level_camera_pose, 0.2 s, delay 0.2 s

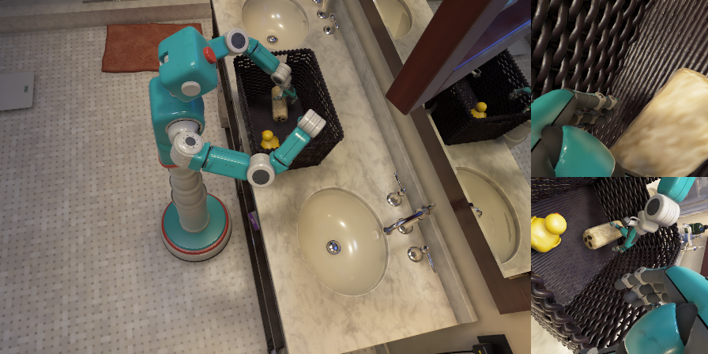R 216 979 634, 27 96 -7, -21 13 97, 54, tips 9 -1 82, 14 63 83, -2 62 83, -10 63 80, -19 64 70. L 185 1186 918, -30 95 5, -95 -30 -9, 63, tips 10 8 81, 14 -69 82, 3 -70 82, -8 -70 81, -18 -68 68. Camera 1679, 8 90 43, 100 -9 0
R554745409527596493479513597054t500500500i500500500m500500500r500500500l500500500 L546796479470595505405470491063t500500500i500500500m500500500r500500500l500500500

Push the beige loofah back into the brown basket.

Rm500499500r501501500 L544802480471595505405471493063i500499499
